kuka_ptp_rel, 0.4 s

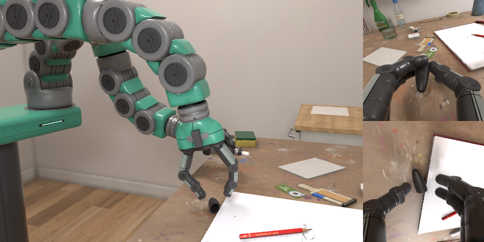R joints -6 26 -4 4 4 24 -10, 878 -15 43, 23 10 -97, 88 40 25, 36, tips 0 -27 146, 12 27 147, -12 26 147. L joints -4 18 -11 30 22 -23 89, 825 166 75, 97 6 -22, 1 -98 -19, 7, tips 0 15 145, 12 -1 143, -12 -17 147. Camera 1177 -580 319, -54 81 -21, 83 55 -1

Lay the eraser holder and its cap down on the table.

R: PTP_REL {A1 -0.68, A2 1.39, A3 0.23, A4 -1.73, A5 -2.04, A6 2.06, A7 2.87}
R: GRIP(36.6)
L: GRIP(0.0)
